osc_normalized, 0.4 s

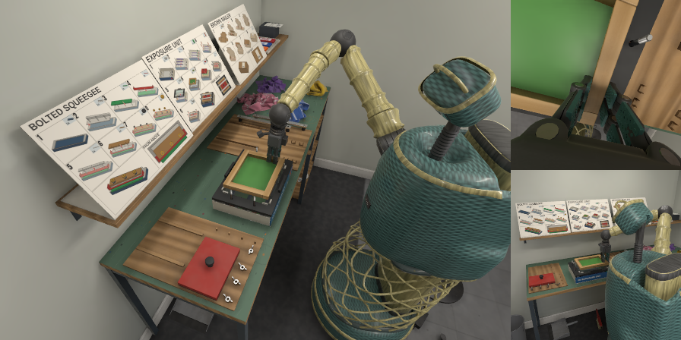R 581 -231 128, 5 -2 -100, -27 -96 1, 25. Camera 602 747 937, 4 -74 -68, -100 -8 2

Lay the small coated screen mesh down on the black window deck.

[-0.002, 0.018, -0.080, 0.017, -0.002, -0.001, 1.00]
